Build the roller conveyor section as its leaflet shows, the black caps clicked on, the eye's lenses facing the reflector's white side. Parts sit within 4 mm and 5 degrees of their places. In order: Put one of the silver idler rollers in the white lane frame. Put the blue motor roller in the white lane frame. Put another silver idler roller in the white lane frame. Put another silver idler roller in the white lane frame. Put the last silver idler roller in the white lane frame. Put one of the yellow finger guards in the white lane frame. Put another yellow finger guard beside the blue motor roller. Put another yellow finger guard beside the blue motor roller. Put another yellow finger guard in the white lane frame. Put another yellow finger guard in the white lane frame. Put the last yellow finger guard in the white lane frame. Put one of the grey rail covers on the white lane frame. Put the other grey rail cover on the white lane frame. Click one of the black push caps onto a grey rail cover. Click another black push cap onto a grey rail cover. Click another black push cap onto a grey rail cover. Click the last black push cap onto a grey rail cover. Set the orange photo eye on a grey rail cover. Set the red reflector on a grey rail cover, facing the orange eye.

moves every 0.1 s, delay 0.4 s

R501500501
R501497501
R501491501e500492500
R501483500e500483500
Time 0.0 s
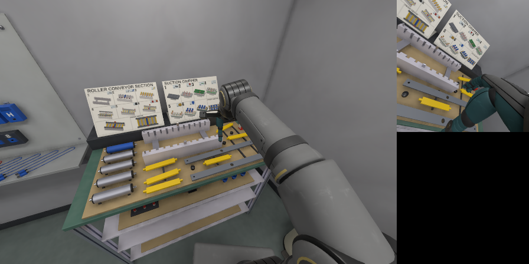C537 R520578353500600500505500600081t513490603i518589604m503590605e541551254

R501474500e500475500
R501468500e500473501
R501469501e500473501
R500472501e500473501
R500474501e500473500
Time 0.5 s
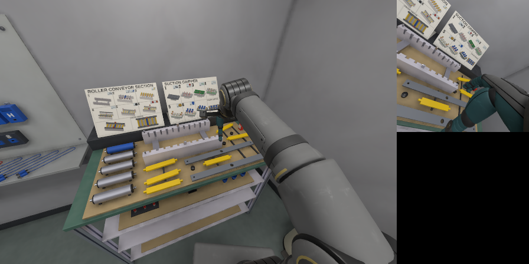C537 R522576353500600500507500600081t513490603i518589604m503590605e541550254

R501473500e500473500
R501474500e500474500
R501479501e500475499
R501487501e500480498
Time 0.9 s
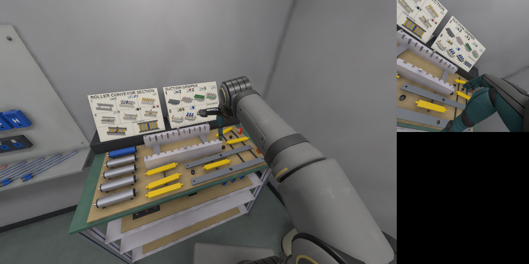C537 R523570354500600500506500600081t513490603i518589604m503590605e543545255

hold
hold
hold
hold
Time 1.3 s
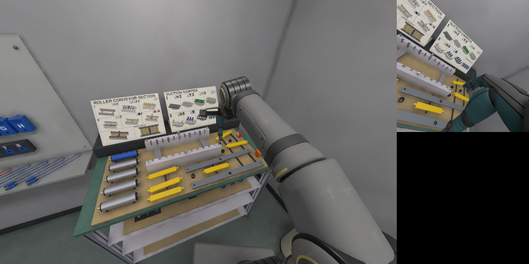C537 R519578352500600500506500600081t513490603i518589604m503590605e539553253

hold
B501502502
B506508510
B515518524
B523530539
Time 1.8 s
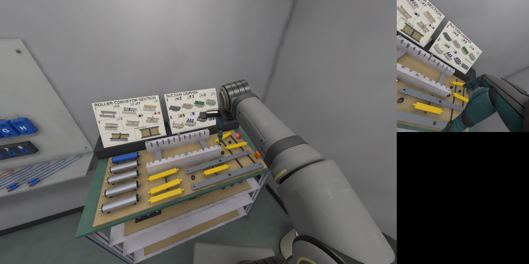C538 R520580354500600500506500600081t513490603i518589604m503590605e541553254

B530540551
B535547560
B539552566
B540554569
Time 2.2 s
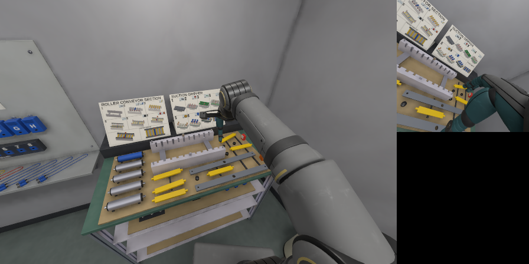C537 R518580354500600500504500600081t513490603i518589604m503590605e541553254

B539553568
B535549563
R501499499 B531542554
B525533542
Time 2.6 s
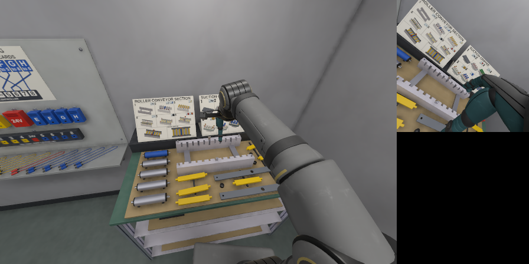C537 R508577354500600500502500600081t513490603i518589604m503590605e532550255

B517522528
B508510514
hold
hold
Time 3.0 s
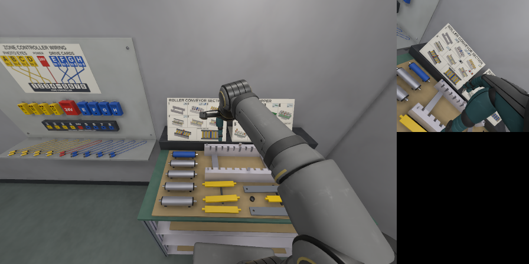C537 R517581357500600500504500600081t513490603i518589604m503590605e541554255

hold
hold
hold
hold
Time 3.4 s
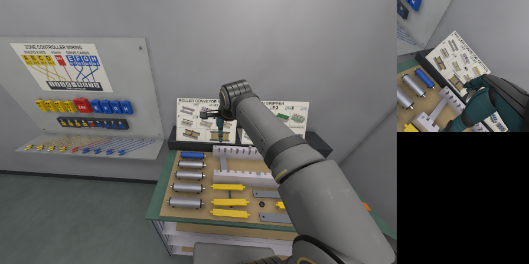C538 R522580353500600500505500600081t513490603i518589604m503590605e543553253

R496507500
R491515499t500502501i500498501m500497500
R485527498t500508501i500492501m500492500
R482535498t500511501i500489501m500488500
R478545498t500512500i500488500m500488500
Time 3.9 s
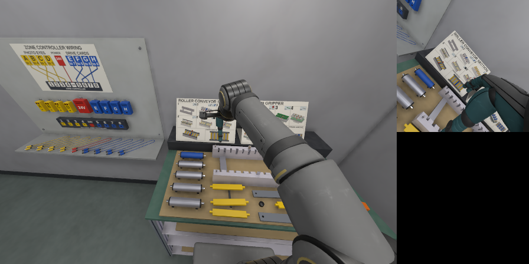C537 R521580353500600500505500600081t513490603i518589604m503590605e542553253

R476551498t500505501i500498500m500499500
R475556497t501519500i500489501m500495500
R475558497t500503500i500497500
R475558497t500515499i500490500m500493500
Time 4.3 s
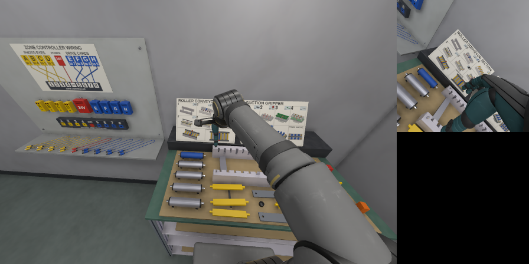C537 R517588352500600500505500600073t513496605i518581606m503583605e542553252

R474558497500501500500t499494499i500503499m500499500
R475558497i500503500m500499500
R475559497t500492500
R475559497i500501500
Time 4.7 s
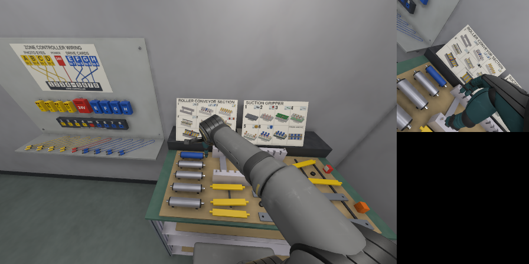C537 R508606351500600500505500600051t513511605i518572606m503576605e541553253

R475558497
R476557497
R478555497
R481550497
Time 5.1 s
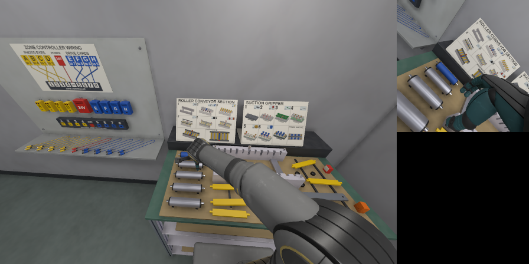C537 R498629350501600500507500600055t512506605i518574606m503573605e538554263

R484543498
R489534499
R493526499
R496515500
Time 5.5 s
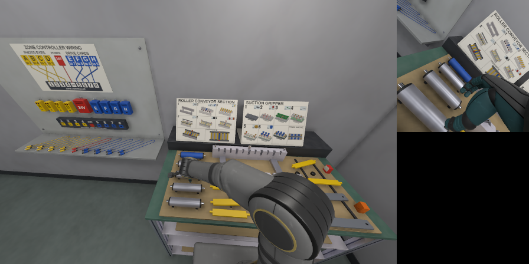C537 R490649349501600500506500600056t513505605i518573606m503573605e532558276

R499507500
hold
hold
hold
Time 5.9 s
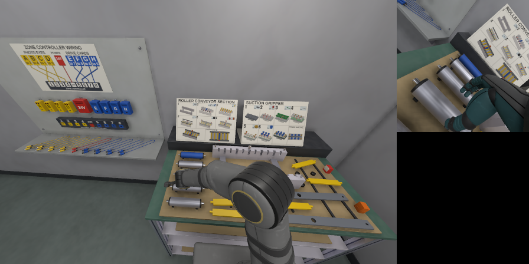C537 R486661348501600500506500600056t513505605i518573606m503573605e528561282

hold
hold
R501499501
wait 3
R501506500
R501513500
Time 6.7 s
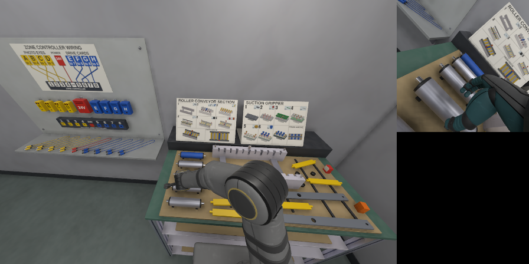C537 R486662348500600500506500600056t513505605i518573606m503573605e528561282

R501521500
R501523500t500502500i500498500m500497500
R501521500t500503500i500499500m500499500
R501516500t500511500i500494500m500496500
R501509500t500501500i500501500m500499500
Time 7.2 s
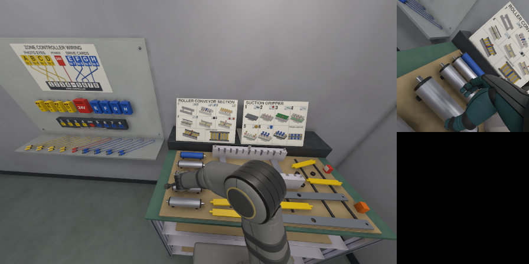C537 R486664348501600500506500600056t513505605i518573606m503573605e526562284

Rt500509499i500494499m500496499
R501501500t500497500i500501500m500501500
Rt500501500i500499500m500497500
Rt500504500i500495500m500495500
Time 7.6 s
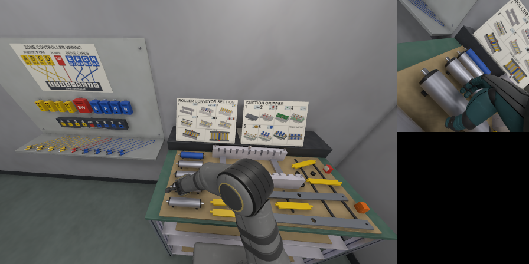C537 R486672348501600500506500600048t513510605i518570606m504571605e524565287

Rt500504500i500495500m500495500
Rt500504500i500495500m500495500
Rt500500499i500499500m499500500
Rt501509498i500494499m500497499
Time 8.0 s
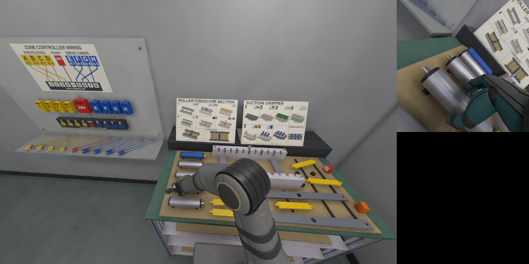C537 R486672348500600500506500600046t513511605i518570606m504569605e524565287

Rt501519496i500488498m500495499
Rt502525494i499484497m501492498
hold
Rt502524494i499483496m500491498
hold
Rm500491498
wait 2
R501491501
R502481501
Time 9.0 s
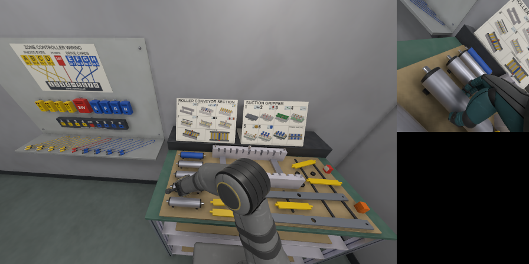C537 R486672348500600500506500600036t513515604i517564605m503564605e524565287

R504467502500502501500
R509458503500505501500
R518450508500510500500
R527449513500515500500
R536455517500520500500
R541464518500523500500
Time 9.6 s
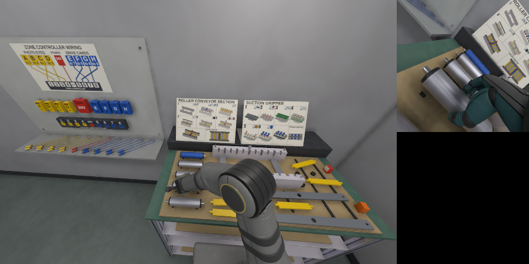C538 R486666348500600500507500600036t513515604i517564605m503564605e527562283

R542473519500524500500
R542479519500524500500
R542485519500524500500
R543489519500524499500
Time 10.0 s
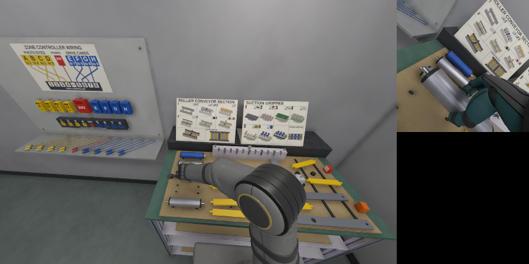C537 R495650353500600500525500597036t513515604i517564605m503564605e533558276

R543492519500524499500
R543494520500524500500
R542496520500525500500
R542497519500524500500
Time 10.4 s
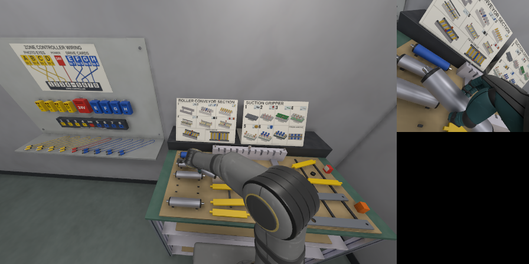C537 R509643359499600500552500585036t513515604i517564605m503564605e535558277

R542499519500524500500
R542500519500524500500
R542502519500524500500
R543504519500524499500
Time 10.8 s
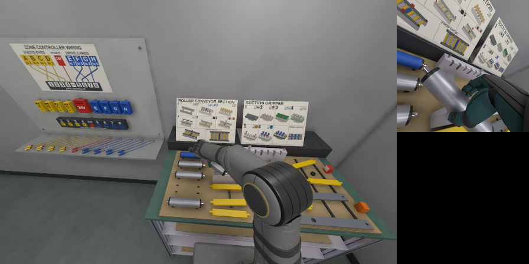C538 R522642365500600500572500570036t513515604i517564605m503564605e535559281

R542505519500524499500
R543506519501524499500t501525494i500484497
R541508518501523500500
R541510517501523500500
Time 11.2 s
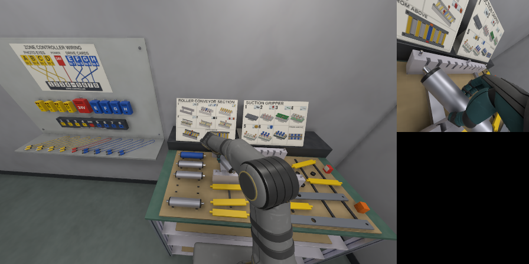C538 R536642372500600499589501546036t513515604i517564605m503564605e536563289

R537512516500521500500
R532513514500518500500
R522516510500512500500
R514517505501507500500
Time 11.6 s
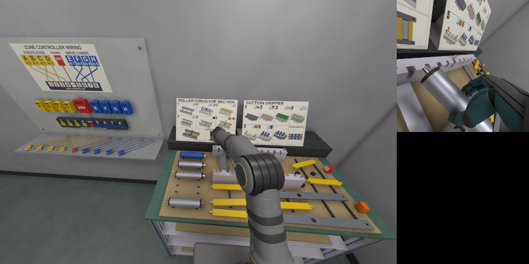C538 R551644379500600500598500519036t513515605i518564605m503564605e537570298

R506512502501503500500
hold
hold
hold
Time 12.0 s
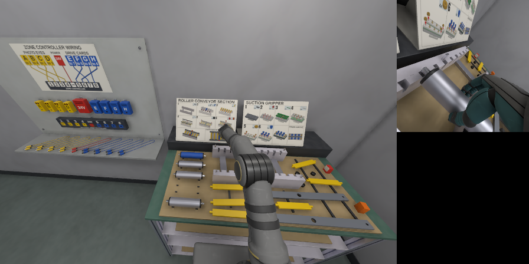C538 R562649384500600499600500496036t512515605i518564606m503564605e539580307

hold
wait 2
R500499499
hold
hold
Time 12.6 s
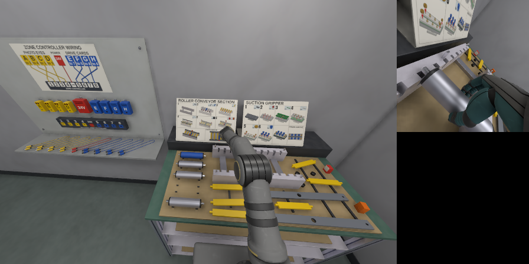C538 R563653384500600500600500493036t512515605i518564606m503564605e540582308

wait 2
R500499500500501500500
R500500500
R500502500
R500504500500501500500
R501505500
R501505500
R501505500
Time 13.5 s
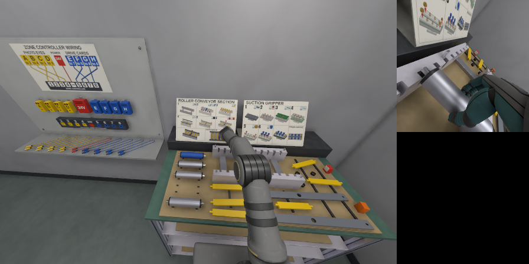C538 R563654384500600500600500492036t512515605i518564606m503564605e539582309

R501505499
R500506499t503525493
R500506499
R500506500
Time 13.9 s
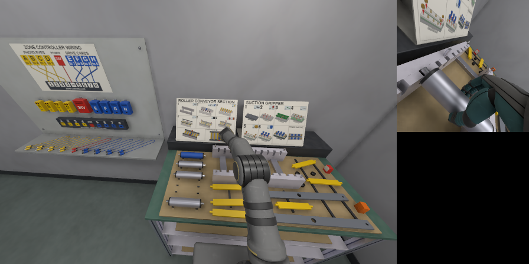C538 R563656384500600500600500492036t512515605i518564606m503564605e539583309

R501505500
R501505500
R501505500
R501506499
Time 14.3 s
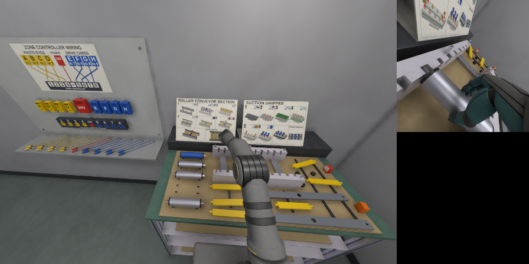C538 R563659384500600500600500492036t512515605i518564606m504565605e539584310

R500506499
R500506499
R500505500
R501505500
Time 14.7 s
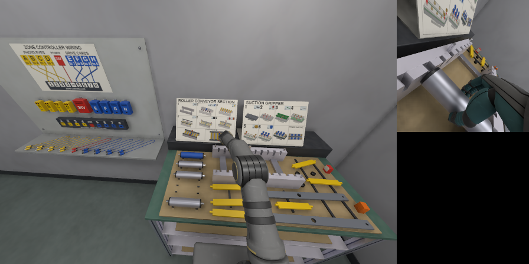C538 R563661384500600500600500492036t512515605i518564606m504565605e539585311

R501503500
hold
hold
hold
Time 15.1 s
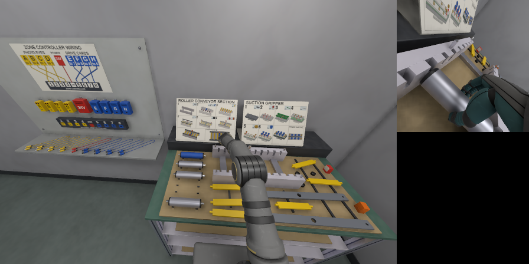C538 R563663384500600500600500492036t512515605i518564606m504565605e539586311

R500500499t502516497i500489498m500494499
Rt500504500i500497500m500499500
Rt500499500i500501500m500501500
Rt500499500i500502500m500501500
Rt500499500i500502500m500502500
Rt500498500i500502500m500502500
Rt500496500i500504500m500504500
Ri500503500
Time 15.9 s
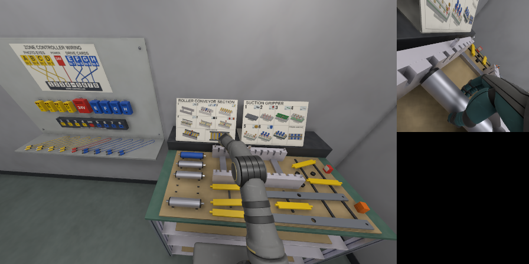C538 R563664384500600500600500492041t513513605i518567606m504567606e539586312

R501499500i500501500m500501500
Rm500499500
R501496500t500497500i500502500m500501500
R501488500
R499478501500499500500t500498500
R493471503500495500500e502488492
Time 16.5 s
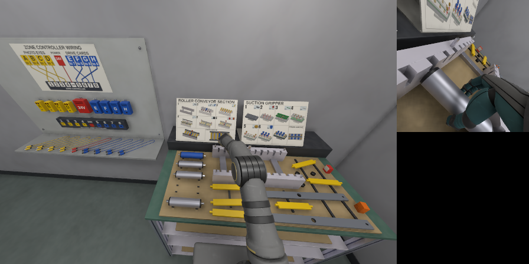C538 R563664384500600500600500492047t513510605i518569606m504570606e539586312

R484471505500490500500t500497500i499503500m500503500
R475477508500484500500
R468484510500480500500
R464489512500477500500
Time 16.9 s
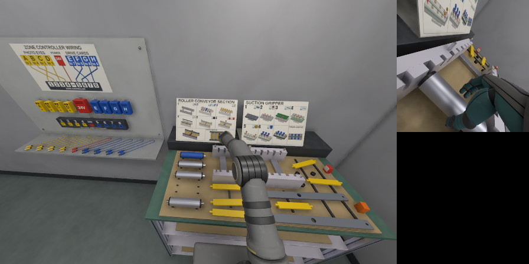C538 R562658385500600500600500493051t512507605i518571606m503571606e539584310

R463492512500477500500
R463493512500477500500
R463495512500477500500
R463496512500477500500
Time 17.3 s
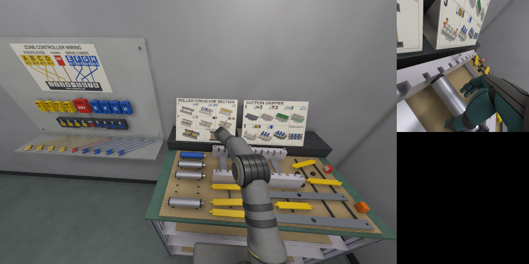C538 R552652388500600500599500515056t512505605i517574606m503573606e537580307

R463497512500477500500
R463498512500477501500
R463498512500477501500
R464499512500476501500
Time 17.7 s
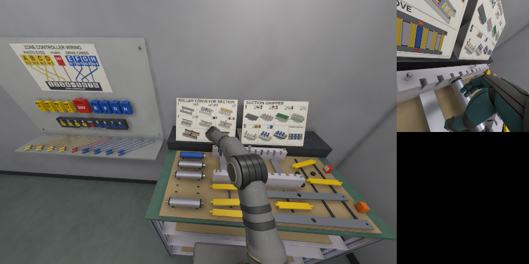C538 R541650391500600500592500538056t512505605i517574606m503573605e534579306

R463500512500476500500
R464501512501477500500
R463502512501477500500
R464503512500477500500
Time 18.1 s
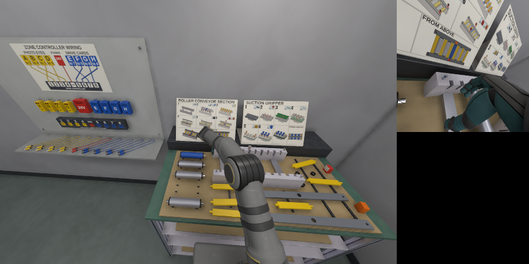C538 R528649395500600499578500562056t512505605i517574606m503573605e532579306

R463504512500477501500
R463506512500477501500
R463507512501477501500
R465509512501477500500
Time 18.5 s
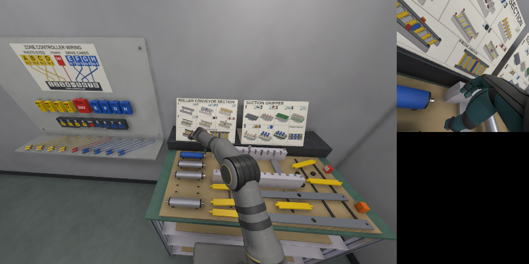C538 R513650400501600500555500583056t512505605i517574606m503573605e530581307

R466512511500478500500
R470515510500480500500
R475518509500484501500
R482519506501488501500
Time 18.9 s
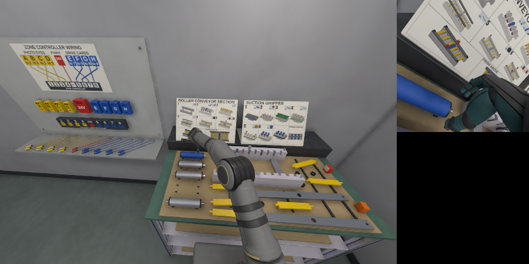C538 R500653404501600500530500595056t512505605i517574606m503573605e528586310

R489518504500493501500
R495512502
hold
hold
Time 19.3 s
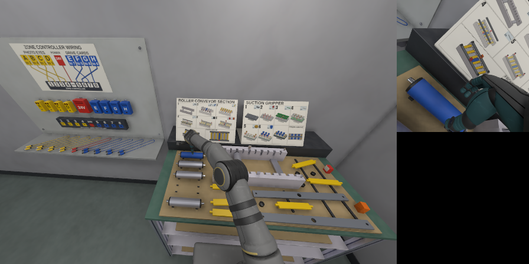C538 R491658407501600500510500600056t512505605i517574606m503573605e526594313

hold
hold
hold
hold
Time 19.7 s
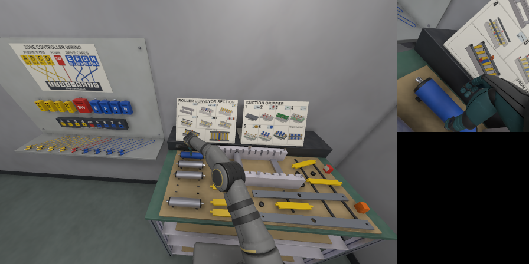C538 R489662408500600500507500600056t512505605i517574606m503573605e525596314

hold
R501507500501499500500
R501514500
R501521500
R501522500t500501500m500497500
R501520500t500503500i500497500
R501517500
hold
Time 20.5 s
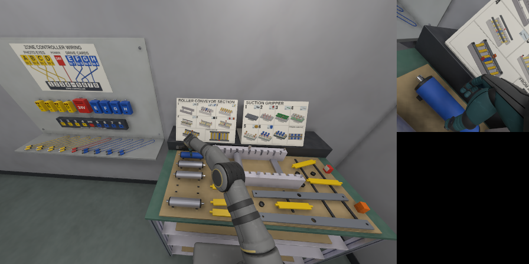C538 R489665408500600500506500600056t512505605i517574606m503573605e525597314

R501505499i500501500m500499500
Rt501509499i500496499m500496499
Rt500502500i501497500m500497500
Rt500503500i501496500m500495500
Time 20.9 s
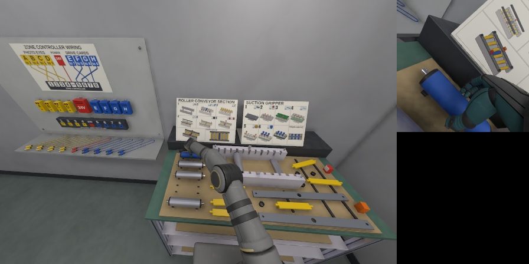C538 R489671408500600500506500600052t513507605i517572606m503571606e525600315

Rt500504500i500495500m500495500
Rt500504500i500495500m500495500
R500499500t500504500i500495500m500499500
Rt500501500i500499500m500499500
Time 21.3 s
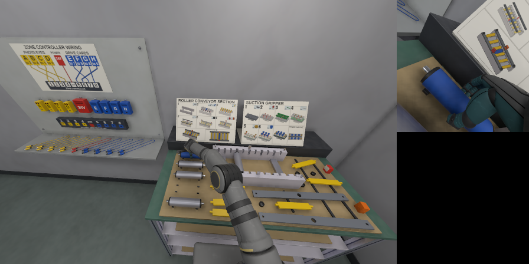C538 R489672408500600501506499600044t513511605i518569605m504568605e525600315

Rt500511498i500493499m500496499
Rt501520495i499487497m500493498
Rt502525493i499484496m500491497
R501499500
Rt503525493i500483496m500490497
Rm500490498
hold
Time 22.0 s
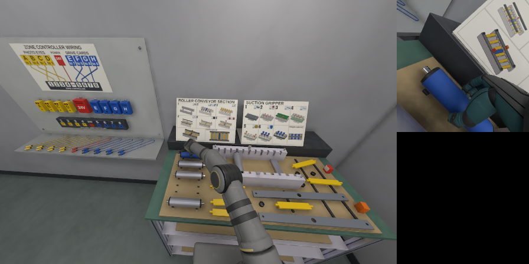C538 R489672408500600500506500600036t513515604i518564605m503564605e524600315

hold
R501491500
R502482499500501500500e506492500
R508470498500504500500e508483497
R516461496500507500500
R529455492500513500500
R538456489500518500500
R546461487500521500500
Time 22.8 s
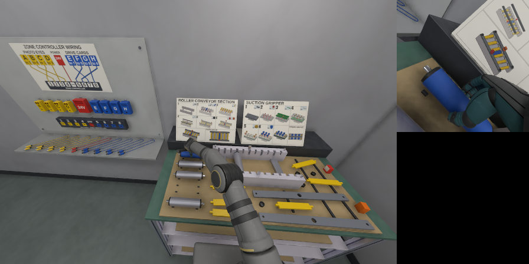C538 R490668407500600500507500600036t513515604i518564605m503564605e526598314

R549468487500523500500
R550473486500523500500
R550476486500524500500t501525493
R550479486500524500500
